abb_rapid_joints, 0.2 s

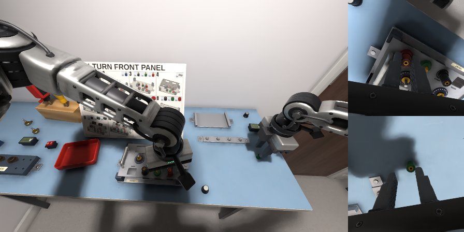R joints 67 72 -83 115 -104 79 -44, 369 -317 43, 1 0 -100, -100 3 -1, 30. L joints 99 13 -114 121 -94 66 -59, 286 14 65, 0 0 -100, -24 97 0, 15. Torso joints 449. Base. Head 0 46. Camera 121 0 473, 70 0 -72, 0 -100 0
T_ROB_R: MoveAbsJ [66.5,72.1,-83.1,115.4,-103.5,78.9,-43.9], vmax, fine, tool0;
T_ROB_R: g_MoveTo 30.3;
T_ROB_L: MoveAbsJ [98.9,13.1,-114.3,120.7,-93.9,66.5,-59.3], vmax, fine, tool0;
T_ROB_L: g_MoveTo 15.4;
Set_torso [448.6];
Set_base [0.0,0.0,0.0];
Set_head [0.1,45.7];

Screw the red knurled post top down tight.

T_ROB_L: MoveAbsJ [99.1,13.0,-114.5,120.7,-93.8,66.2,-81.3], vmax, fine, tool0;
T_ROB_L: g_MoveTo 6.0;
Set_base [-0.1,0.0,0.0];
